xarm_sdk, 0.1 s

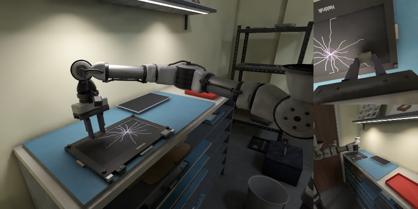R 812 168 62, -11 1 -99, 11 99 0, 35. Base. Camera 337 512 376, 50 -79 -36, -85 -53 -2
arm.set_servo_cartesian([812.5, 168.1, 61.6, -180.0, -6.2, 174.0])
arm.set_gripper_position(270)
base.move(0.0, 0.0, 0.0)

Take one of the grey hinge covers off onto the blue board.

arm.set_servo_cartesian([875.7, 143.6, 59.7, -180.0, -3.2, 174.0])
arm.set_gripper_position(0)
base.move(0.1, 0.0, 0.0)
